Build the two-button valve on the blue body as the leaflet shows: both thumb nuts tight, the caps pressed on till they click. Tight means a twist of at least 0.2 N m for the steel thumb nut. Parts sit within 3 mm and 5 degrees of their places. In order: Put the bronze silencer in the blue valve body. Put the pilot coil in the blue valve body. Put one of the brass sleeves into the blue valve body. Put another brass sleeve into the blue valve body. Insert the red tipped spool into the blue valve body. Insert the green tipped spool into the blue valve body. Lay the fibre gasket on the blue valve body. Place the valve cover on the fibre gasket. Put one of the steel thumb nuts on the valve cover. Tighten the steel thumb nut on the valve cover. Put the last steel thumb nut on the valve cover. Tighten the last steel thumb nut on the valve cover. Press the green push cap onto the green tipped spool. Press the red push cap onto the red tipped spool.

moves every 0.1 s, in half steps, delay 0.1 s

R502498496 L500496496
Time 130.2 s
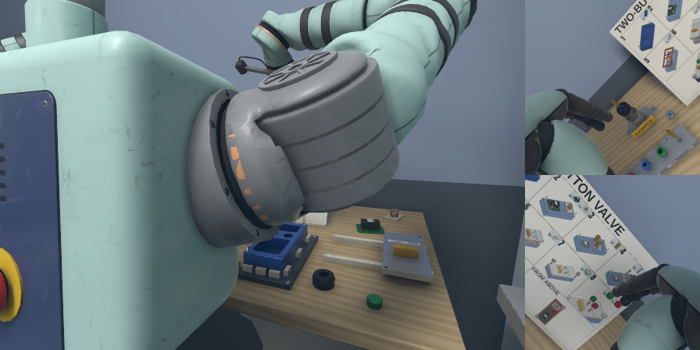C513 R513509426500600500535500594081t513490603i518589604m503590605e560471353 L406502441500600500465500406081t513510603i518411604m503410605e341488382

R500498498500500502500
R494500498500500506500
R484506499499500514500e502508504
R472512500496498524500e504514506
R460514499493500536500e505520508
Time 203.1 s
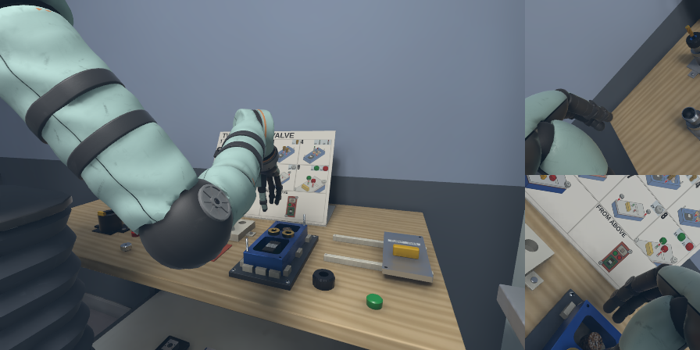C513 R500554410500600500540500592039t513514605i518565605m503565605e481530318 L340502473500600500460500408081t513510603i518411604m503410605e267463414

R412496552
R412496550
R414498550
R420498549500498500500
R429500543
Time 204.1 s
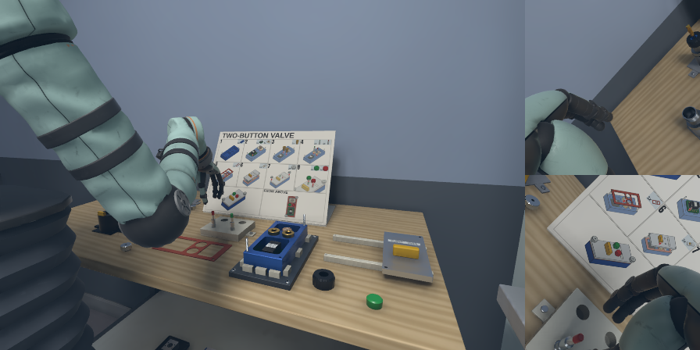C513 R463558433500600500539500592039t513514605i518565605m503565605e463536341 L340502473500600500460500408081t513510603i518411604m503410605e267462414

hold
hold
hold
R500510500t500505500i500495500m500495500
R502524502
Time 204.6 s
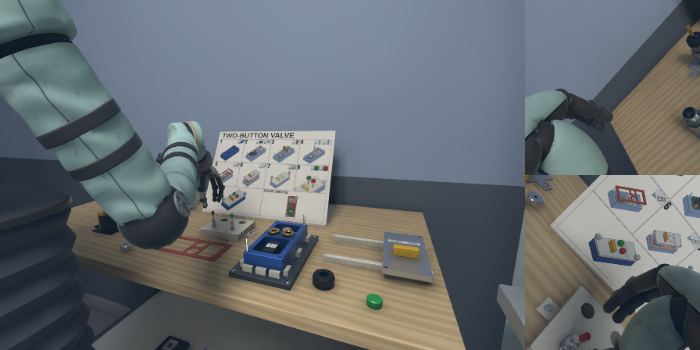C513 R463560433500600500539500592038t513514605i518565605m503564605e463536340 L340502473500600500460500408081t513510603i518411604m503410605e267462414

R502528502t500505500i500495500m500495500
R502526500t500505500i500495500m500495500
R500522498t500505500i500496500m500496500
R500516498t500503499i500498500m500499500
R500506498t500508498i500495499m500498499
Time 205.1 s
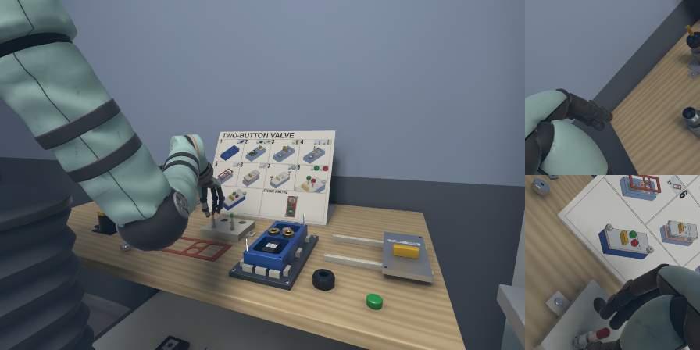C513 R463568434500600500539500592022t513522605i518557605m504557605e463536340 L340502473500600500460500408081t513510603i518411604m503410605e267462414

Rt500501500i500499500m500499500
Rt500505499i500497499m500498499
Rt500497501i500501501m500500501
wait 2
R502498496
hold
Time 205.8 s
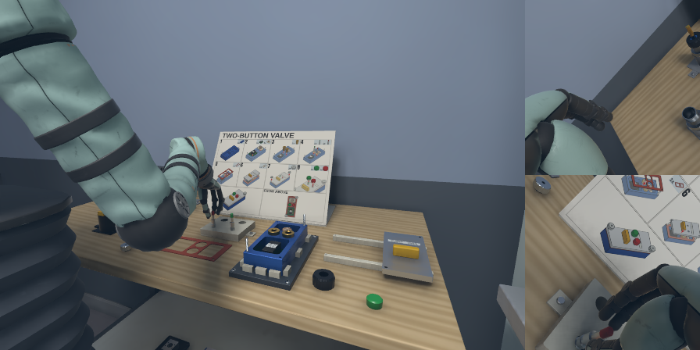C513 R463568434500600500539500592020t513523605i518555606m504556606e463536340 L340502473500600500460500408081t513510603i518411604m503410605e267462414

hold
hold
Rt500505500i500493500m500494500
hold
Rt500505500i500493500m500494500
Rt500505500i500493500m500494500
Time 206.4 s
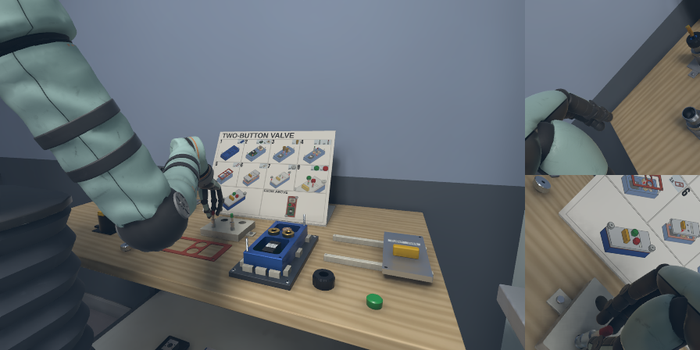C513 R463568434500600500539500592011t513527605i518550606m504551606e463536339 L340502473500600500460500408081t513510603i518411604m503410605e267462414

Rt500505500i500493500m500494500
Rt500505500i500494499m500494499
R500488498m500495499
R500474498t500505498i500496499m500498499
R502456498t501508497i499495498m500498498
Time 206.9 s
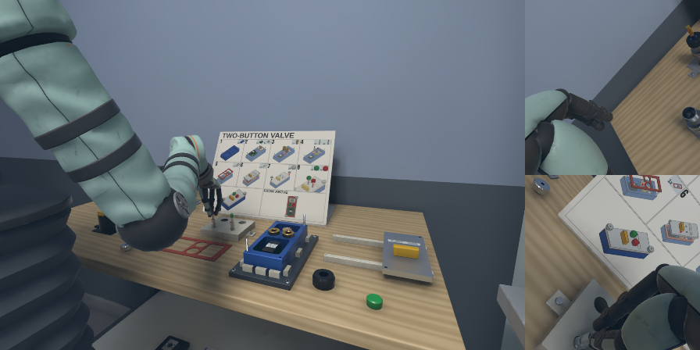C513 R463567434500600500539500592000t513531605i518543606m503545606e463536339 L340502473500600500460500408081t513510603i518411604m503410605e267462414

R502442498t500505498i500497499
R504426494t500506498i500497499m500496498
R509410493m501495498
R527418480i499495498
R557442460t500507498e527492488
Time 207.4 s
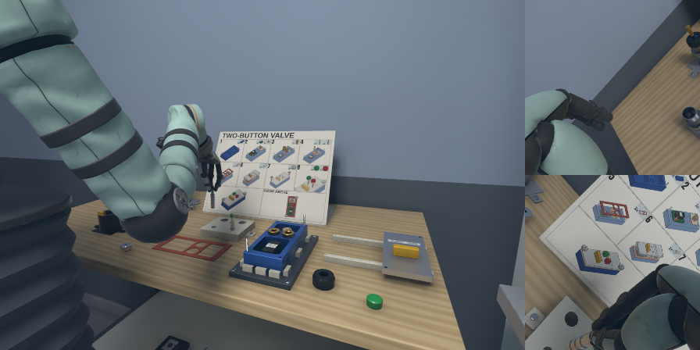C513 R464548433500600500539500592000t513533604i518541605m503545606e462535344 L340502473500600500460500408081t513510603i518411604m503410605e267462413

R580468447e543492465
R588488440
R589496438
R588498440
R586498440
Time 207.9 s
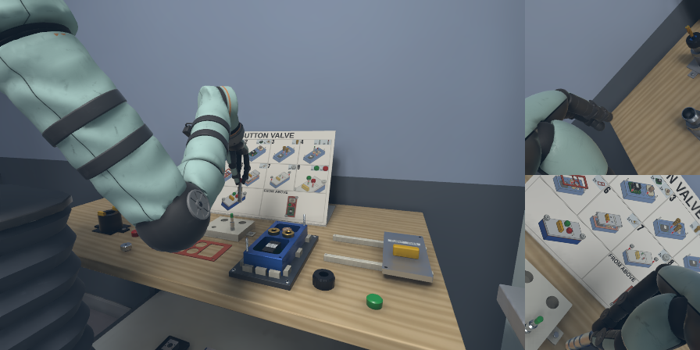C513 R487542418500600500539500592000t513532604i518540605m504545606e472534333 L340502473500600500460500408081t513510603i518411604m503410605e267462413

R586498440
R584502442
R580510445
R561524456
R534542474e489508479
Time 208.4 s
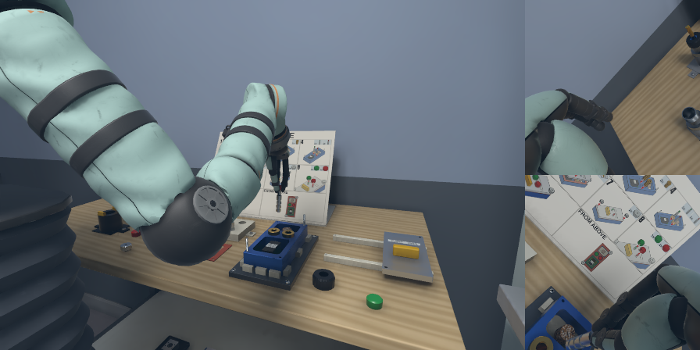C513 R509544403500600500539500592000t513532604i518540605m504545606e481529318 L340502473500600500460500408081t513510603i518411604m503410605e267462414

R513546489
R502536496
R498520500t501506498
Rt501505499i500497499m500496499
hold
